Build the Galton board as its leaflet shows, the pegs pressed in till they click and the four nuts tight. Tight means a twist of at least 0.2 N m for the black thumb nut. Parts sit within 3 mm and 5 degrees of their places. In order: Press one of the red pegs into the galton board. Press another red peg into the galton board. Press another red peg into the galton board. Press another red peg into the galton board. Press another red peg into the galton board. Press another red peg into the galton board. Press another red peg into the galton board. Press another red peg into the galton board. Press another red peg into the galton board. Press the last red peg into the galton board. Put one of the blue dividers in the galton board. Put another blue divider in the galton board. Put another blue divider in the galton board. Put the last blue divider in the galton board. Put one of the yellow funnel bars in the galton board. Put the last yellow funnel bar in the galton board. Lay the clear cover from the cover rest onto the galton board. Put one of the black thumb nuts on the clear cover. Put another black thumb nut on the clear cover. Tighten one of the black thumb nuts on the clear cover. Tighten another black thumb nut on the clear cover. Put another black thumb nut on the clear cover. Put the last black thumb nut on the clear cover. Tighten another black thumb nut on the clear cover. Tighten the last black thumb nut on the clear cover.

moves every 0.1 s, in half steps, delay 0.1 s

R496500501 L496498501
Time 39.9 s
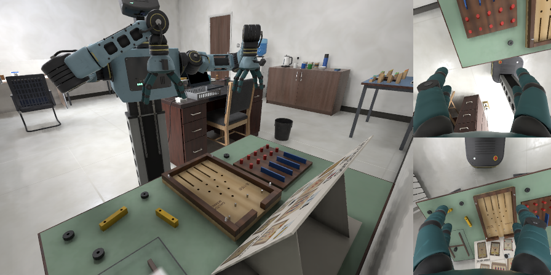C525 R463544423500600500587500549112t519434631i519566631m481566631r481434631e396522406 L547550485500600500413500451112t519566631i519434631m481434631r481566631e545527554

R496494501 L496494501e501498497
R496482501e500484500 L496482501e501486497
R498464501e502466499 L496464501e501470497
R498446501e503450501 L496446501e502458493
R496432501e503438501 L496432501e502444493
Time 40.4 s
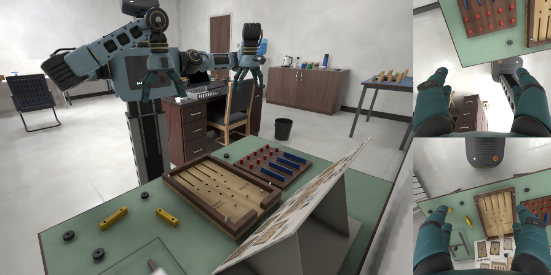C525 R463541423500600500587500549112t519434631i519566631m481566631r481434631e396517406 L547546485500600500413500451112t519566631i519434631m481434631r481566631e545523554

R496428501e503434501 L496428501e502438495
R496432501e503436501 L496432501e501438497
R496438501e500440500 L499438503e501442497
R496444501e500446500 L499444503e501446497
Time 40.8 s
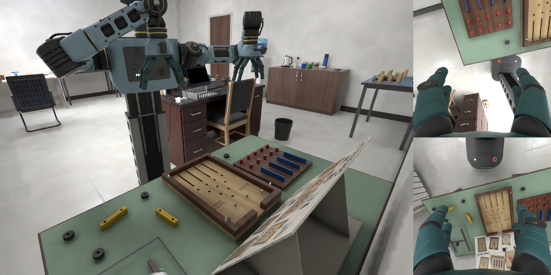C525 R463530423500600500587500549112t519434631i519566631m481566631r481434631e397507406 L547535485500600500413500451112t519566631i519434631m481434631r481566631e545513553

R497448499e500448500 L498448501e501452497
R497458499e499454498 L496456501e499458498
Re497468499 Le499464503
R496488501
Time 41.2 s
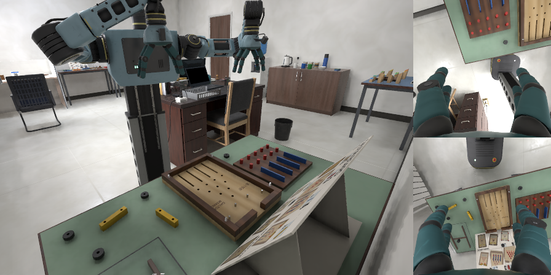C525 R463522423500600500587500549112t519434631i519566631m481566631r481434631e396500406 L547528485500600500413500451112t519566631i519434631m481434631r481566631e545506553

hold
hold
hold
hold
B505499503
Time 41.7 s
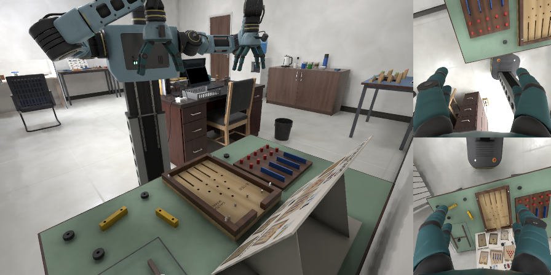C525 R463522423500600500587500549112t519434631i519566631m481566631r481434631e396499406 L547527485500600500413500451112t519566631i519434631m481434631r481566631e545504554

B514499508
B525498514
B534497520
B542496524
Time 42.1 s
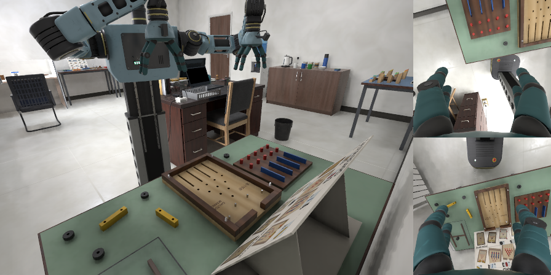C525 R468521418500600500586500552112t519434631i519566631m481566631r481434631e404499397 L550527483500600500414500448112t519566631i519434631m481434631r481566631e547505550

B548496527
B552496530
B553496531
B553495531
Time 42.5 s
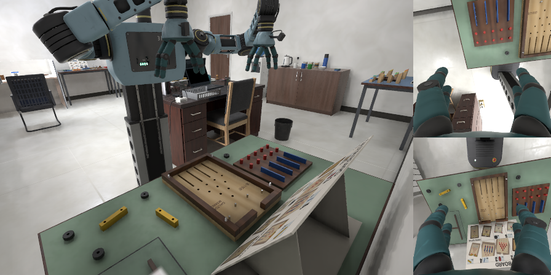C525 R486522403500600500581500559112t519434631i519566631m481566631r481434631e424499376 L562527474500600500419500442112t519566631i519434631m481434631r481566631e553504542

B551496529
B546496527
B540497523
B532497519
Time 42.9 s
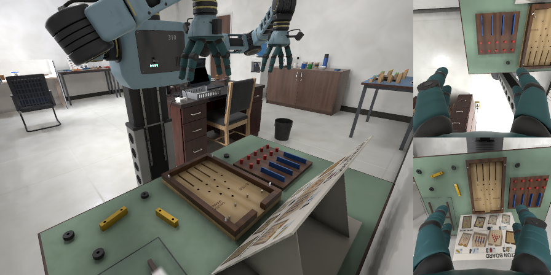C525 R504522390499600500576500565112t519434631i519566631m481566631r481434631e443499359 L574527467500600500424500435112t519566631i519434631m481434631r481566631e559504535

B523498513
B512498507
hold
hold
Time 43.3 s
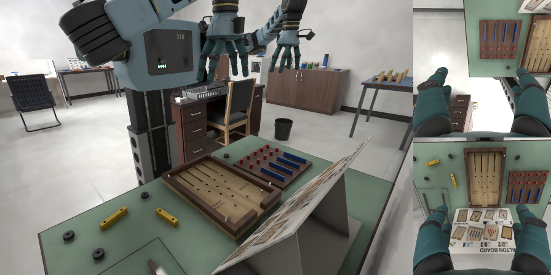C525 R512522385499600500574500568112t519434631i519566631m481566631r481434631e450499354 L579527464500600500426500432112t519566631i519434631m481434631r481566631e561503532

hold
hold
hold
hold
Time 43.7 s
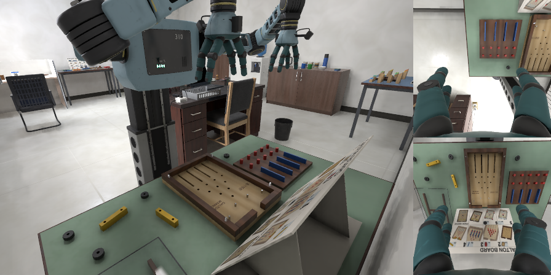C525 R511521386500600500574500568112t519434631i519566631m481566631r481434631e450499354 L578527465500600500426500433112t519566631i519434631m481434631r481566631e561504532

hold
hold
hold
L496500500500504500500
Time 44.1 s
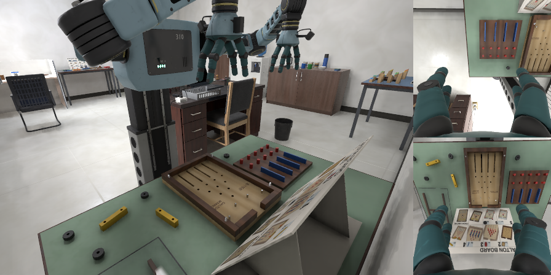C525 R511522386500600500574500568112t519434631i519566631m481566631r481434631e450499354 L578527465500600500426500433112t519566631i519434631m481434631r481566631e561504532

L496504495498512501500
L494506490499526503500
L490510485497542503500e507514486
L485512478497560503500e510518483
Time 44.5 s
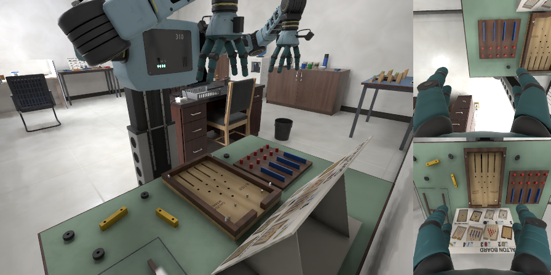C525 R511522386500600500574500568112t519434631i519566631m481566631r481434631e450499354 L578528464499600500421499439112t519566631i519434631m481434631r481566631e562506531

L481518469495576504500e512520480
L476520462493594505500e515526473
L473522455491610504500e516528466
L469522448489624504500e518530458
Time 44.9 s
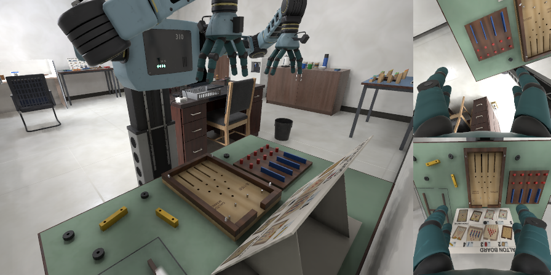C525 R511522386500600500574500568112t519434631i519566631m481566631r481434631e450499354 L576530459496600498403496477112t519566631i519434631m481434631r481566631e564509527

L462522442488636503500e519528451
L456522438486646501500e519526450
L452520433485656500500e520522442
L449516430484662498500e520522436
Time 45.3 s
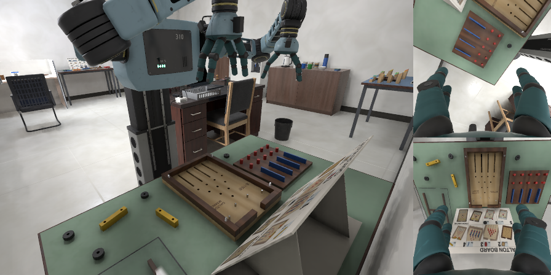C525 R511522386500600500574500568112t519434631i519566631m481566631r481434631e450499354 L570534450492600496413495549112t519566631i519434631m481434631r481566631e567513519

L446514429483668496500e519516430
L442512430484670493500e518510431
L439510434484672493500e516504431
L439508438486668491500e513500430
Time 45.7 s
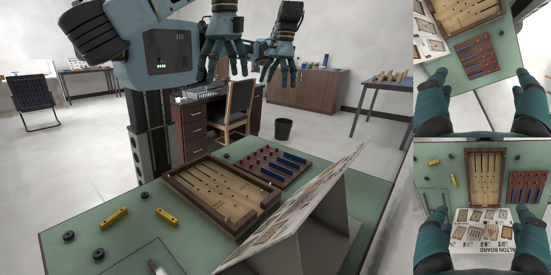C525 R511522386500600500574500568112t519434631i519566631m481566631r481434631e450499354 L562537439491599496486503599112t519566631i519434631m481434631r481566631e570515508

L438508443487664490500e511494429
L441506448490656491500e509490430
L443504454494648490500e506490435
L447504459494636490500e504488440
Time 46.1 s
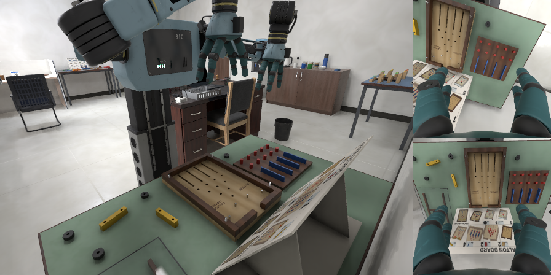C525 R511522386500600500574500568112t519434631i519566631m481566631r481434631e450499354 L553538430493600498569507572112t519566631i519434631m481434631r481566631e571514498

L452502465496622491500e503486447
L458502471498606490500e502488456
L465502477499590492500e500490463
L472502483500572494500e500492472
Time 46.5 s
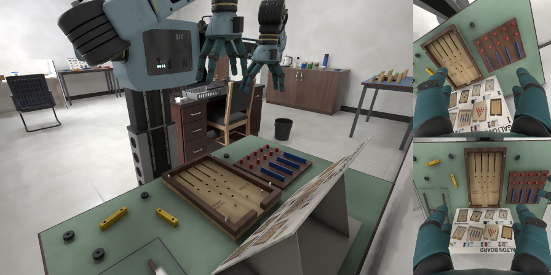C525 R511522386500600500574500568112t519434631i519566631m481566631r481434631e450499354 L546539424497600499599503514112t519566631i519434631m481434631r481566631e572512490

L478500489500554496500e500492478
L486500493501534497500e500492485
Le501494491
hold
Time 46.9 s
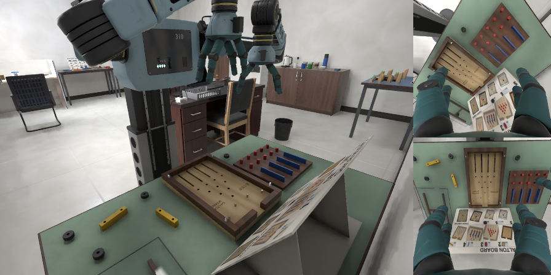C525 R511522386500600500574500568112t519434631i519566631m481566631r481434631e450499354 L543539422500600500599500485112t519566631i519434631m481434631r481566631e572511487

hold
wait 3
L494498502
hold
hold
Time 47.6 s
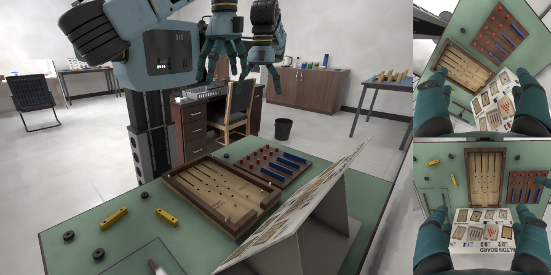C525 R511522386500600500574500568112t519434631i519566631m481566631r481434631e450499354 L543539422500600500599500483112t519566631i519434631m481434631r481566631e572511487

L496498501
hold
hold
R477506492e476492488 L496508501t500493500i500507500m500507500r500493500
R456512481e449488475 L496520501t500488500i500512500m500512500r500488500e501500508
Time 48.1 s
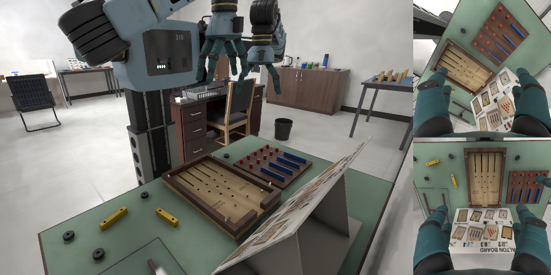C525 R511522385500600500574500568112t519434631i519566631m481566631r481434631e449499354 L543539422500600500599500483112t519565631i519435631m481435631r481565631e572511487

R424522466e408476463 L496534501t500488500i500512500m500512500r500488500e501496513
R395530453e376472459 L496544500t500489500i500511500m500511500r500489500e503490518
R369538442e341470462 L498556501t500489500i500511500m500511500r500489500e503492518
R352542436e322490474 L498566501t500489500i500511500m500511500r500489500e500504517
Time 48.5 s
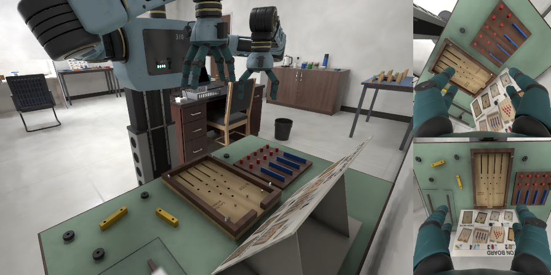C525 R497526379501600499574500568112t519434631i519566631m481566631r481434631e432495347 L543546422500600500599500483085t519550631i519449631m481449631r481551631e572510490

R342546432e309510492 L498580501t500489500i500511500m500511500r500489500e498520518
R338548429 L498590501t500489500i500511500m500511500r500489500e497530514
R338548429 L498596501t500489500i500511500m500511500r500489500
R338548429 L499600503t500488500i500511500m500511500r500489500
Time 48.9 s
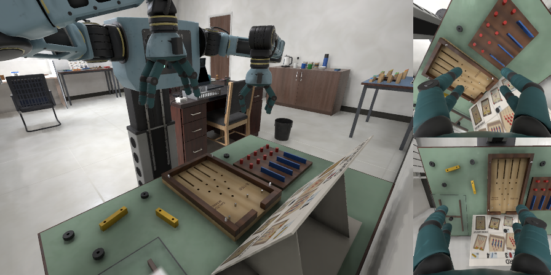C525 R473534367501600500574499568112t519434631i519566631m481566631r481434631e401497347 L542559422499600501599501483058t519536631i519461631m481462631r481538631e571513492

R337548431 L499602503t500493500i500512500m500512500r500488500
R336548429 L499602503497500499500t500495500i500505500m500505500r500495500
R339548431 L499602503t500496500i500506500m500506500r500494500
R344546433 L501602502t500496499i500504499m500504499r500496499
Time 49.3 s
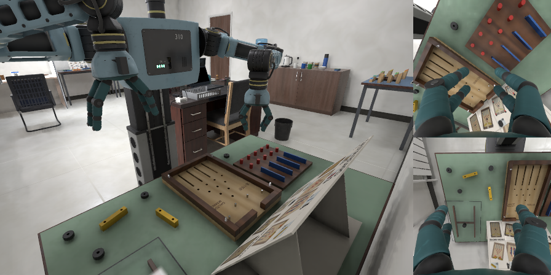C525 R448541356501600501574499568112t519434631i519566631m481566631r481434631e372500362 L542576422499600500599501483041t519528631i519470632m481470632r481529632e570519493

R358542440 L501604502t500492498i500511497m500511497r500489497
R376536448 L501602502t500499500i500502500m500502500r500498500
R402526459 L501596504t500501500
R427520469 L501588504i500497501m500497501r500503501
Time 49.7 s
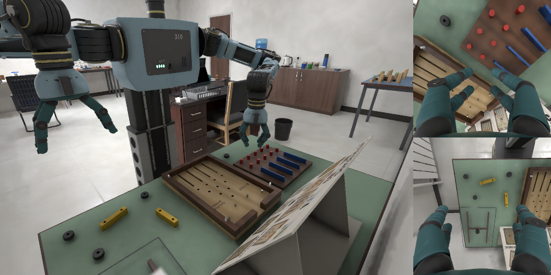C525 R427548347501600501574499568112t519434631i519566631m481566631r481434631e358499379 L542592422500600500599500483032t519524631i519476631m481476631r481524631e568525493

R454512482 L499578503t500502500
L499570503
L501558502
L501548502
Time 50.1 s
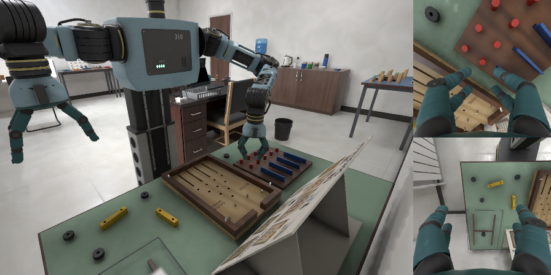C525 R422549344500600500574500568112t519434631i519566631m481566631r481434631e356498383 L542604422500600500599500483036t519526631i519474631m481474631r481526631e566530492

L501536502
L501528502499500498500
L499518503
hold
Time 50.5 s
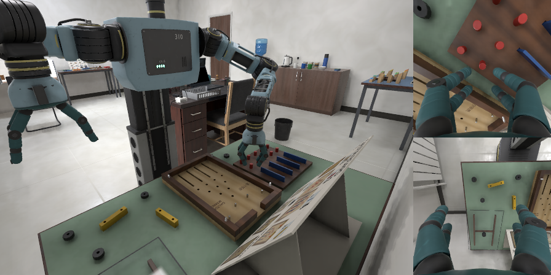C525 R422549344500600500574500568112t519434631i519566631m481566631r481434631e356498383 L543609422500600500599500483036t519526631i519474631m481474631r481526631e565532491

hold
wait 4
R500498504 L501498504
hold
hold
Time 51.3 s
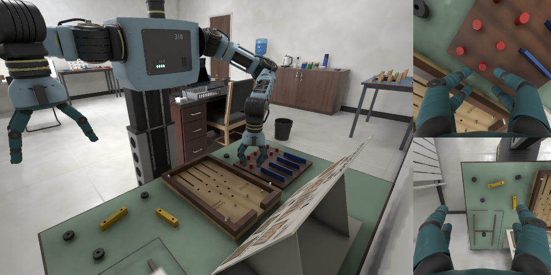C525 R422549344500600500574500568112t519434631i519566631m481566631r481434631e356498383 L543610422500600500599500483036t519526631i519474631m481474631r481526631e565532491

L501500502
L501500502
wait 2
L501514502t500496500i500505500m500505500r500495500
L503528501
L503536501t500496500i500505500m500505500r500495500
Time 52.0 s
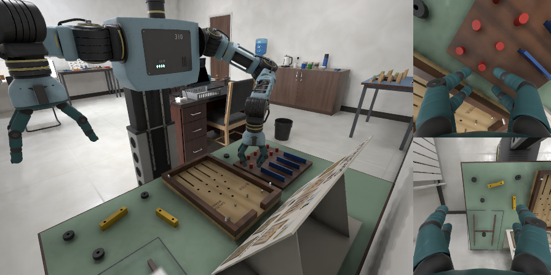C525 R422549344500600500574500568112t519434631i519566631m481566631r481434631e356498383 L543611422500600500599500483032t519524631i519476631m481476631r481524631e565533491

R501498502 L501534502t500496500i500505500m500505500r500495500
Lt500496500i500505500m500505500r500495500
Lt500496500i500505500m500505500r500495500
Lt500496500i500505500m500505500r500495500
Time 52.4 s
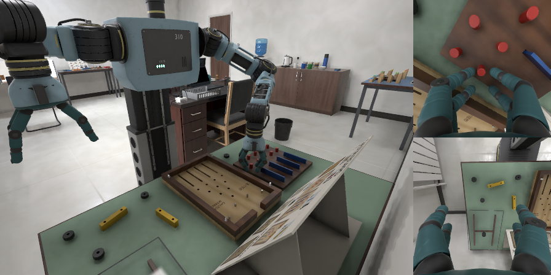C525 R422549344500600500574500568112t519434631i519566631m481566631r481434631e356498383 L543616421500600500599500483022t519519631i519482631m481482631r481518631e564534490

Lt500496500i500505500m500505500r500495500
Lt500496500i500505500m500505500r500495500
L501500502t500496500i500505500m500505500r500495500
Lt500496500i500502500
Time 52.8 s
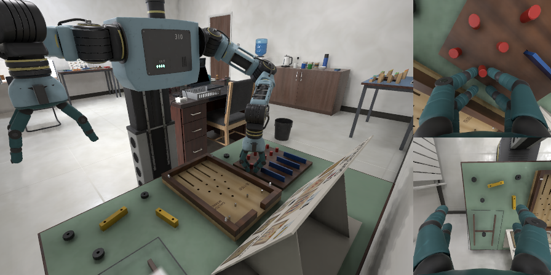C525 R422549344500600500574500568112t519434631i519566631m481566631r481434631e356498383 L543616422500600500599500483012t519515631i519487631m481487631r481513631e564534490

L501498502t500496498i500508497m500507497r500493497
L501484502498496501500t500489494i500521489m500518490r500482490
L498464501498492501500t500482491i500531482m500526484r500474484
L493438498500476500500t500484492i500528484m500521487r500479487
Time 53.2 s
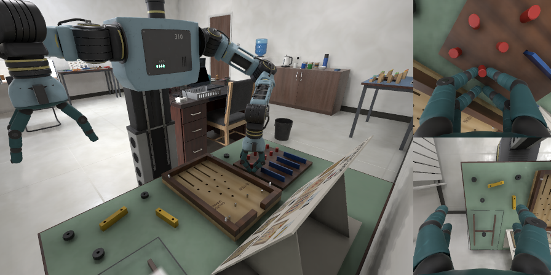C525 R422549344500600500574500568112t519434631i519566631m481566631r481434631e356498383 L543615421500600500599500484009t519513630i519488631m481494628r481506628e564534491

L479424491500460500500t500482491i500529482m500522486r500478486
L447434469500440500500i500530482m500523486r500477486
L412454447500426500500m500523485r500477485
L383476428501416502500t500482491i500531481
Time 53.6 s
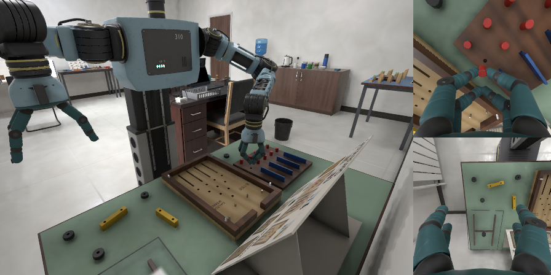C525 R422549345500600500574500568112t519434631i519566631m481566631r481434631e356498383 L539604419500600499600500507008t519512629i519489631m481495628r481505628e564534487

L369488419501412502500
L364494416500410500500
L362496417498410501500
R500498504 L368498421498414501500
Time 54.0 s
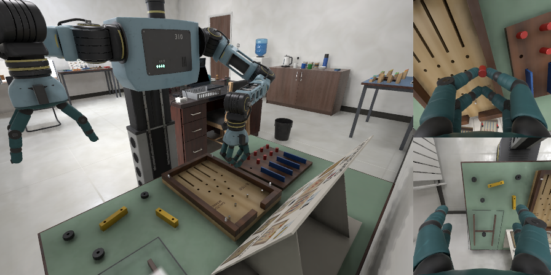C525 R422549344500600500574500568112t519434631i519566631m481566631r481434631e356498383 L519602406500600501586499552007t519512629i519489631m481495628r481505628e554542470

L376500427498418501500
L394510439498428501500
L417524453498440501500
L448532471497456499500
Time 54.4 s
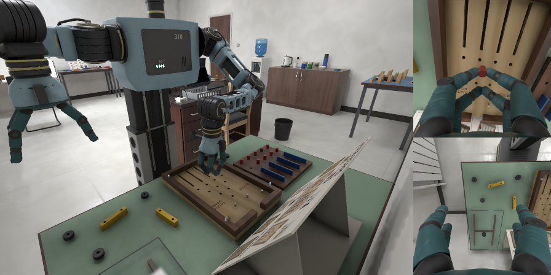C525 R422549344500600500574500568112t519434631i519566631m481566631r481434631e356498383 L500603394500600501556499583007t519512629i519489631m481495628r481505628e540548457

L473536487497472499500
L491528495
hold
hold
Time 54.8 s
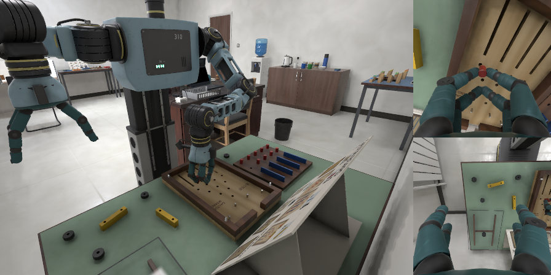C525 R422549344500600500574500568112t519434631i519566631m481566631r481434631e356498383 L495608391501600500542499591007t519512629i519489631m481495628r481505628e535550456

L501502502498500501500
hold
hold
hold
L501502502498500501500
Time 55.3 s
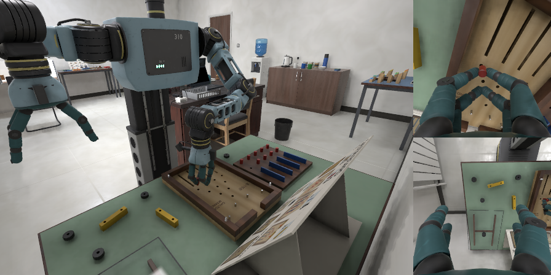C525 R422549344500600500574500568112t519434631i519566631m481566631r481434631e356498383 L495609391500600500542500591007t519512629i519489631m481495628r481505628e535550456

L502506499
L503510497
L503512497497500499500
L504514499
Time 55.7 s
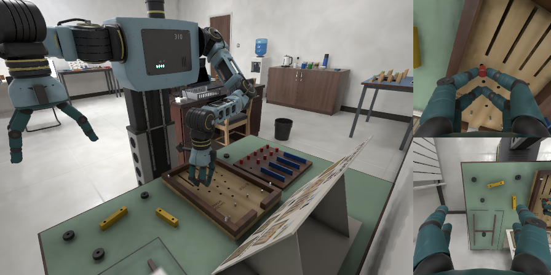C525 R422549344500600500574500568112t519434631i519566631m481566631r481434631e356498383 L495610390500600499541501591007t519512629i519489631m481495628r481505628e535550456

L503514501
L501514502498500501500
L499514503
L499514503
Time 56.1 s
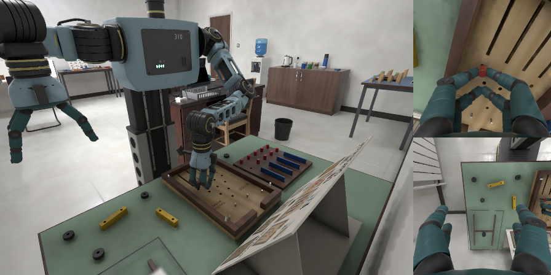C525 R422549344500600500574500568112t519434631i519566631m481566631r481434631e356498383 L496613390500600498542502591007t519512629i519489631m481495628r481505628e535551457

L499514503
L501516502e499498496
L501518502
L501518502t500483492i500531480r500476485
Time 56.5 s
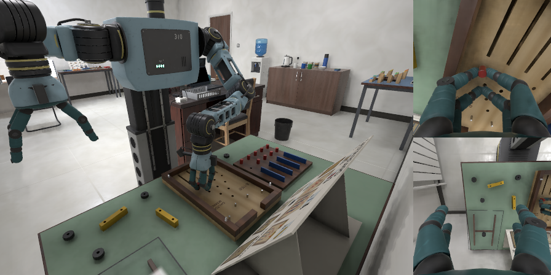C525 R422549345500600500574500568112t519434631i519566631m481566631r481434631e356498383 L495614390500600498542502591007t519512629i519489631m481495628r481505628e534550456

Lm500524484r500476484
Lt500482492i500533479
Lm500525484r500475484
hold
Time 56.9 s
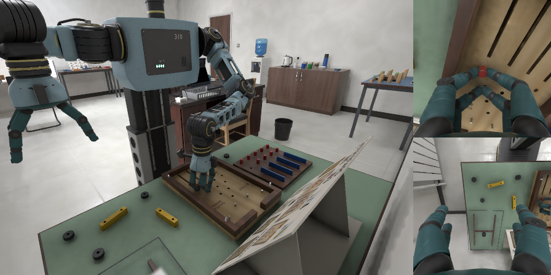C525 R422549345500600500574500568112t519434631i519566631m481566631r481434631e356498383 L495615390500600498542502591007t519512629i519489630m481495628r481505628e534550456

hold
L501504504t500488495i500521489m500516491r500484491
L501502504t500498500i500504499m500503499r500497499
Lt500502500i500498500m500498500r500502500
L501500504t500504500i500496500m500496500r500504500
L501496504t500508500i500491500m500489500r500511500
L501488504t500514501i500486500m500484502r500516502
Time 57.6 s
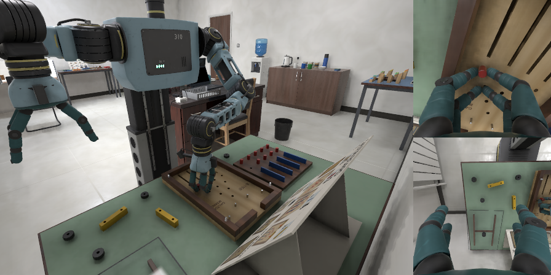C525 R422549344500600500574500568112t519434631i519566631m481566631r481434631e356498383 L496615390500600498542502591016t519517629i519485631m481490629r481509629e534551457

L501472504500504500500t500509501i500488500m500485502r500515502
L505456507500510500500t500505501i500493500m500489502r500511502
L525446520500526500500i500498500
L554446539502542499500
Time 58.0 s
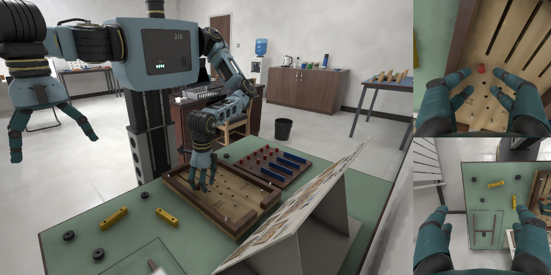C525 R422549344500600500574500568112t519434631i519566631m481566631r481434631e356498383 L496610391500600498546502589036t519526631i519474631m481476631r481524631e537549457

L587460562502558499500r500502500
L614478582502570499500m500499500
L632492594502578499500
L639498602502582499500
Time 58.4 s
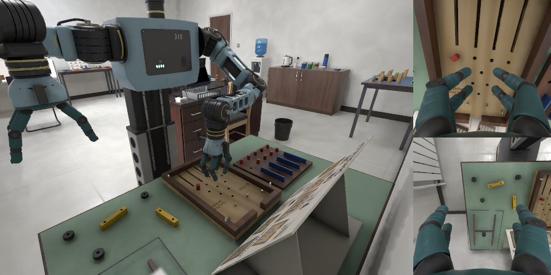C525 R422549344500600500574500568112t519434631i519566631m481566631r481434631e356498383 L512605401500600498573502568036t519526631i519474631m481475631r481526631e551545468

L642498603502584499500
L642498603502584499500
L639500600504580499500
L631502597504576499500e544436605
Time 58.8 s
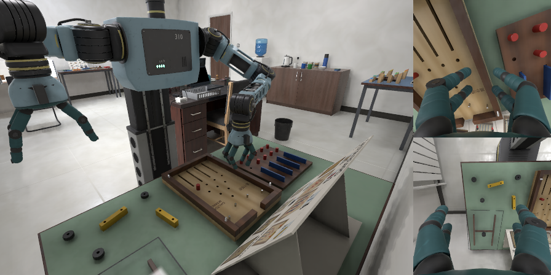C525 R422549344500600500574500568112t519434631i519566631m481566631r481434631e356498383 L534605417499600498596501529036t519526631i519474631m481474631r481526631e563536487

L616504585501568497500
L597508571501558497500
L565520550502542499500
L537528528502526499500
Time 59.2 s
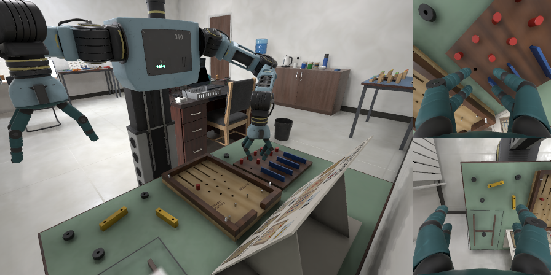C525 R422549345500600500574500568112t519434631i519566631m481566631r481434631e356498383 L551606429500600499600500495036t519526631i519474631m481474631r481526631e567528500

L516526513
hold
hold
hold
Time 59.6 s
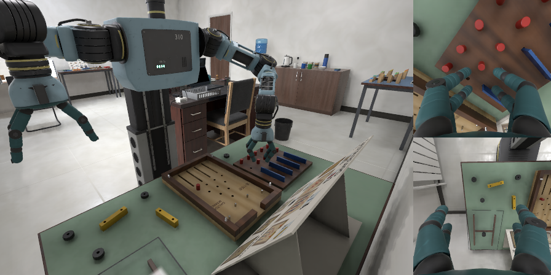C525 R422549344500600500574500568112t519434631i519566631m481566631r481434631e356498383 L553609430500600500599500490036t519526631i519474631m481474631r481526631e567529501

hold
L499514503t500496500i500505500m500505500r500495500
L499528503
L499536503t500496500m500505500r500495500
L501534502t500496500i500504500m500505500r500495500
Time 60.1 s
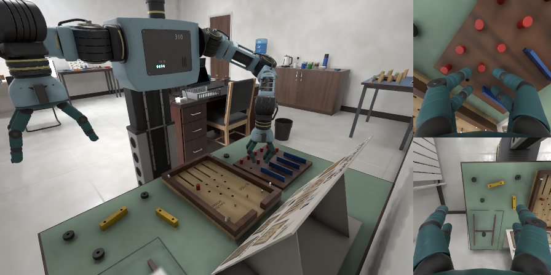C525 R422549344500600500574500568112t519434631i519566631m481566631r481434631e356498383 L552612430500600500599500490029t519523631i519478631m481478631r481522631e566530500

L499524503t500496500i500504500m500505500r500495500
Lt500496500i500504500m500505500r500495500
Lt500496500i500504500m500505500r500495500
Lt500496500i500504500m500505500r500495500
